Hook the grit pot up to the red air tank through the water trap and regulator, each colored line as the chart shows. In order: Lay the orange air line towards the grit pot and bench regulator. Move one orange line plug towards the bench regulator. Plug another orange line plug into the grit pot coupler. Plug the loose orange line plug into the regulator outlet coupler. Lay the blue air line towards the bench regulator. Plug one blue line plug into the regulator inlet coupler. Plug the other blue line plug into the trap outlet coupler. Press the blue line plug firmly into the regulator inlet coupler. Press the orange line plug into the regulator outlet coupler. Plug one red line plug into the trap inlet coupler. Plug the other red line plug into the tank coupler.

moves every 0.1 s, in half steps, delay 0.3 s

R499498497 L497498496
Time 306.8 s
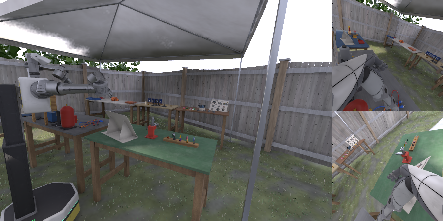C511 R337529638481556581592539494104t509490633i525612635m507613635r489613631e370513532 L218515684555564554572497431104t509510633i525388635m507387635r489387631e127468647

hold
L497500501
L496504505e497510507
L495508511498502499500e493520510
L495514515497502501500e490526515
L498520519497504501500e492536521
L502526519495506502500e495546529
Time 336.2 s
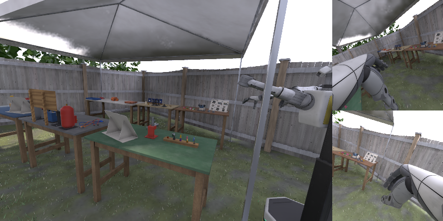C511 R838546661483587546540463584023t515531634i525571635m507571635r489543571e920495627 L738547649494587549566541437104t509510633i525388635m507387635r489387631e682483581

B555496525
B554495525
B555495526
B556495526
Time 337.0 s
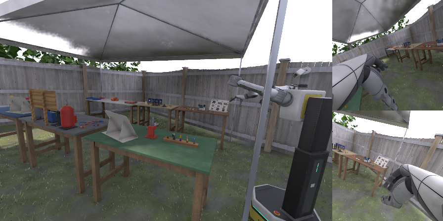C511 R812546709476587543526463589023t515531634i525571635m507571635r489543571e898495688 L715547682486587547575541447104t509510633i525388635m507387635r489387631e670483606

B556495526
B555495526
B555495526
B554495525
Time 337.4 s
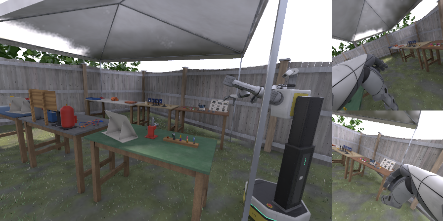C511 R795546733473587541519463591023t515531634i525571635m507571635r489543571e883495718 L701547698483587546579540453104t509510633i525388635m507387635r489387631e662483619

B554495525
B553495525
B552496525
B552496524
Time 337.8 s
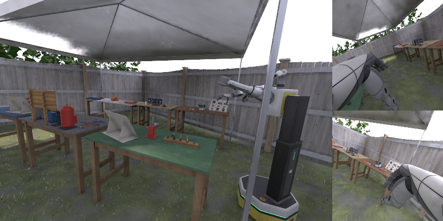C511 R778546754470587539512463592023t515531634i525571635m507571635r489543571e866495746 L687547712479587545582540460104t509510633i525388635m507387635r489387631e654483630

B551495524
B550495523
B549496522
B548496522
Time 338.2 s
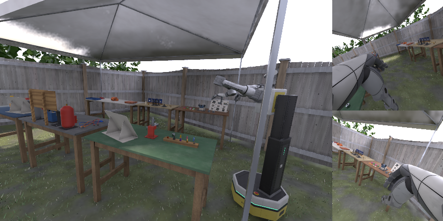C511 R759546773467587537505463593023t515531634i525571635m507571635r489543571e848495772 L671547724476587543585540466104t509510633i525388635m507387635r489387631e645483640

B546496522
B545496522
B544496521
B542496520
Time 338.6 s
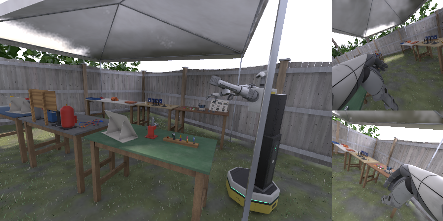C511 R741546790465587534499463593023t515531634i525571635m507571635r489543571e829495795 L657547735473587541587540472104t509510633i525388635m507387635r489387631e636483649

B540496519
B539496518
B538496517
B537496517
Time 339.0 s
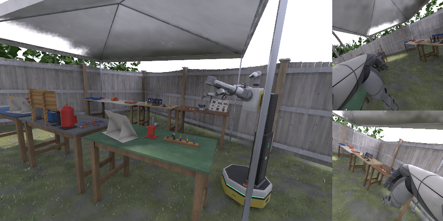C511 R723546803463587532493463593023t515531634i525571635m507571635r489543571e811495814 L643547743470587539589540477104t509510633i525388635m507387635r489387631e627483657

B535497516
B533497516
B531497515
B529497514
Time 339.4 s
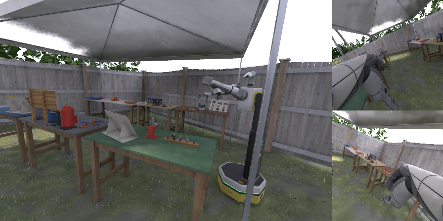C511 R708546814461587530488463592023t515531634i525571635m507571635r489543571e795495830 L631547750468587538590540482104t509510633i525388635m507387635r489387631e619483663

B527497512
B524497511
B523498511
B521498510
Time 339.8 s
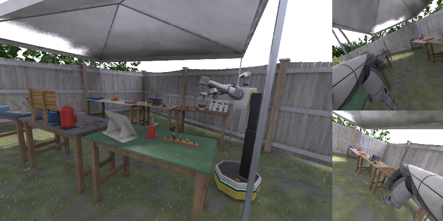C511 R695546822460587528484463591023t515531634i525571635m507571635r489543571e780495842 L620547755467587536590540486104t509510633i525388635m507387635r489387631e613483667

B519498509
B516498508
B514499507
B513499505
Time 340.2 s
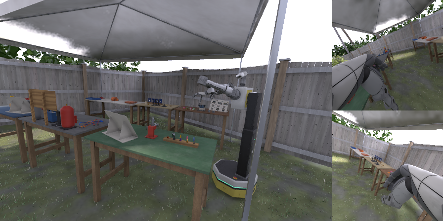C511 R685546827459587527481463591023t515531634i525571635m507571635r489543571e769495851 L613547758466587535591540489104t509510633i525388635m507387635r489387631e607483671

B511499504
B508499504
B505499503
B503499502
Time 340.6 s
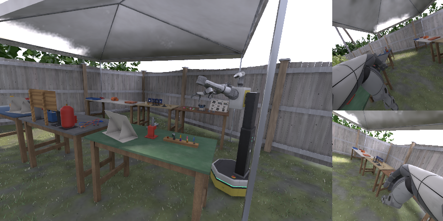C511 R679546831458587526480463591023t515531634i525571635m507571635r489543571e762495856 L608547760465587535591540490104t509510633i525388635m507387635r489387631e604483673

hold
hold
hold
hold
